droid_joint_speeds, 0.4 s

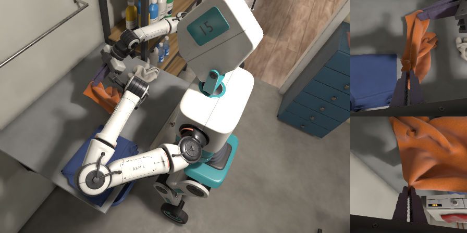R joints 98 20 -86 91 -96 56 16, 561 88 358, 39 55 -74, -84 54 -5, 6. L joints 112 54 -78 135 -82 90 -92, 372 154 375, 39 -14 -91, 4 -99 17, 6. Torso joints 334. Base. Camera 3 602 1201, 16 -53 -83, -88 -45 12

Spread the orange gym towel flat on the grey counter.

[0.18, 0.28, 0.03, 0.40, -0.25, 0.10, 0.57, 0.94, 0.09, 0.02, 0.11, -0.04, -0.04, 0.02, -0.16, 0.94, 0.000, 0.000, 0.000, 0.000]
